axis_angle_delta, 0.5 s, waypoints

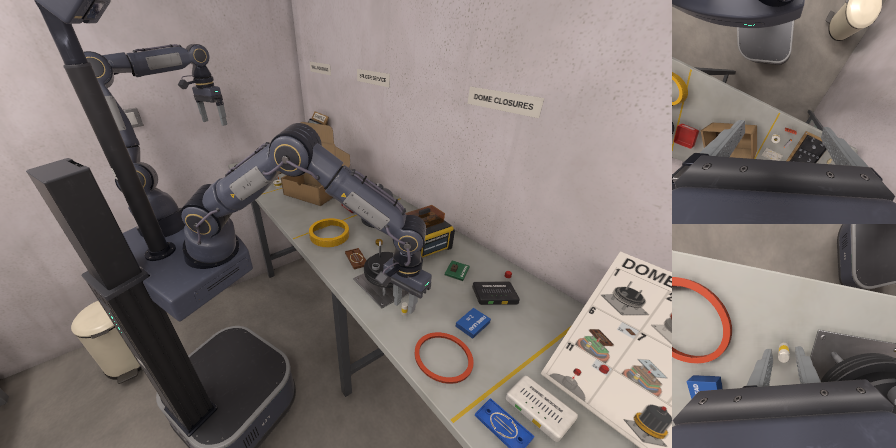R 241 -705 898, 0 0 -100, 13 99 0, 32. L 397 193 1234, 0 0 -100, 0 100 0, 110. Base. Camera -327 -957 1548, 65 53 -54, 60 -80 -7

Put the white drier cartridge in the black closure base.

right position: 0.0 0.0 -0.5; rotation: -0.94 -0.32 0.07 0.1; gripper: 0.0
left position: 0.0 0.0 0.0; rotation: -0.70 -0.71 0.01 0.1
